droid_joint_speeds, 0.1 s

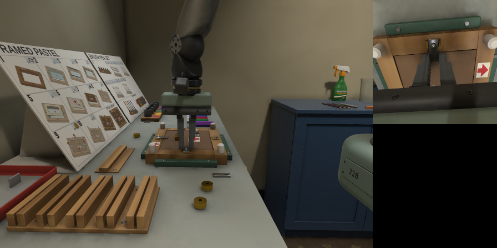R joints 26 32 -7 122 8 27 51, 404 -224 39, 0 0 -100, 100 0 0, 13. Torso joints 513. Base. Camera 392 326 219, 2 -97 -23, -100 -2 0

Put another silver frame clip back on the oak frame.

[0.00, 0.00, 0.00, 0.00, 0.00, -0.01, 0.00, 0.78, 0.000, 0.000, 0.000, 0.00]
